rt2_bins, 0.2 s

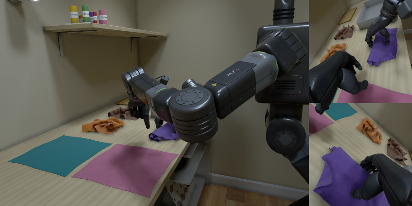R 440 0 817, 2 7 -100, 100 8 2, 62, tips 15 8 124, 21 86 126, 4 85 125, -13 86 121, -27 88 109. L 455 182 903, -14 -10 -98, -56 83 -1, 19, tips 15 -23 124, 16 -70 125, 6 -43 74, -10 -40 66, -21 -39 59. Base. Camera 77 939 1191, 40 -89 -24, -91 -41 -2

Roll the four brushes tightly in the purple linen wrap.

0 128 128 138 128 128 128 90 128 128 128 128 128 128 128 128 128 128 128 128 128 128 128 127 123 127 130 128 144 204 128 128 128 128 128 128 128 128 128 128 128 128 128 128 128 128 128 128
